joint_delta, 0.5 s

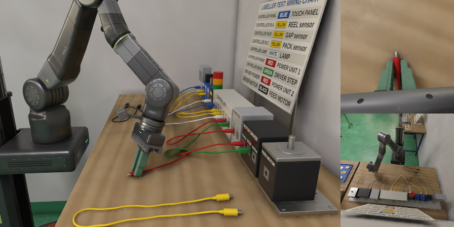R joints 30 46 87 -19 60 138, 406 -346 866, -32 -13 -94, -39 92 0, 12. Torso joints 432. Base. Camera 455 -1025 1242, 6 95 -30, 100 -7 -1

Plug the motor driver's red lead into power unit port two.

R495482497498516476489
